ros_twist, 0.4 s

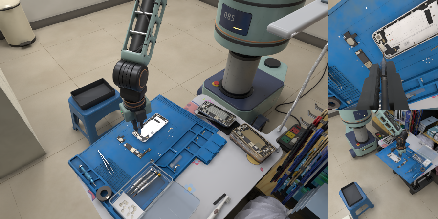R 707 80 484, 0 0 -100, -99 17 0, 10. Camera 945 521 1083, -44 -55 -71, -77 63 -1

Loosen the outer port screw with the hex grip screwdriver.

twist: {linear: {x: -0.001, y: 0.001, z: 0.000}, angular: {x: 0.00, y: 0.00, z: -2.06}}
gripper: {position: 0.000}
